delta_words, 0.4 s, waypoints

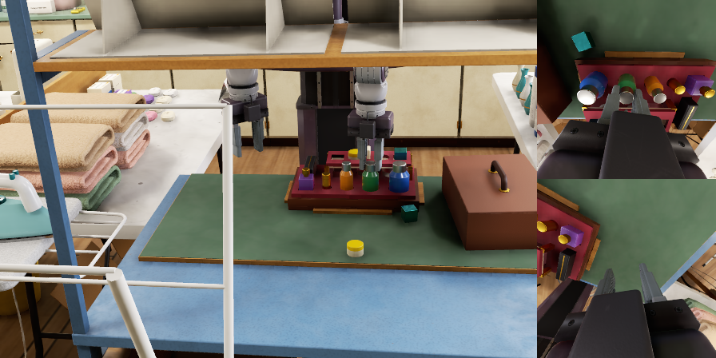R -82 591 1521, 0 100 0, -87 0 -50, 45. L 198 636 1494, 0 100 0, -94 0 33, 25. Base. Camera 750, -2 40 91, 100 6 0

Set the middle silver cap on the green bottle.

R right 0 L down 1 tipaway 0 open 10 B500500500
